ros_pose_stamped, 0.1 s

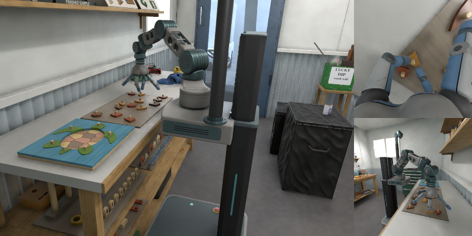R 519 -432 857, 0 0 -100, 2 100 0, 26, tips 0 -23 157, 124 0 138, 0 23 157, -124 0 138. Base. Camera -183 1101 1309, 26 -89 -36, -96 -29 3
pose: {position: {x: 0.5190, y: -0.4318, z: 0.8574}, orientation: {x: -0.008, y: -1.000, z: 0.002, w: 0.001}}
gripper: {position: 0.0264}
thumb: {thumb_x: 0.0000, thumb_y: -0.0227, thumb_z: 0.1573}
index: {index_x: 0.1238, index_y: 0.0000, index_z: 0.1383}
middle: {middle_x: 0.0000, middle_y: 0.0227, middle_z: 0.1572}
ring: {ring_x: -0.1238, ring_y: 0.0000, ring_z: 0.1384}
base: {forward: 0.0000, left: 0.0000, turn_left: 0.000}

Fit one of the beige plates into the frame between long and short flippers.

pose: {position: {x: 0.5190, y: -0.4319, z: 0.8468}, orientation: {x: -0.008, y: -1.000, z: 0.002, w: 0.000}}
gripper: {position: 0.0184}
thumb: {thumb_x: 0.0000, thumb_y: -0.0177, thumb_z: 0.1574}
index: {index_x: 0.1235, index_y: 0.0000, index_z: 0.1381}
middle: {middle_x: 0.0000, middle_y: 0.0187, middle_z: 0.1572}
ring: {ring_x: -0.1234, ring_y: 0.0000, ring_z: 0.1380}
